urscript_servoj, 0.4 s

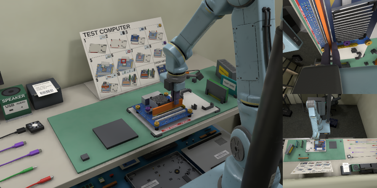R joints 20 14 21 130 -20 44 -92, 416 -12 84, -1 0 -100, 100 -3 -1, 5. Torso joints 465. Base. Camera -257 564 625, 73 -46 -50, -55 -84 -2
servoj([0.3576, 0.2502, 0.3731, 2.2617, -0.3491, 0.7637, -1.6111])
rq_move(237)
set_torso([0.465])
set_base([0.000, 0.000, 0.0000])

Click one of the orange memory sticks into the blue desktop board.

servoj([0.3539, 0.2681, 0.3668, 2.2680, -0.3539, 0.7365, -1.5954])
rq_move(255)
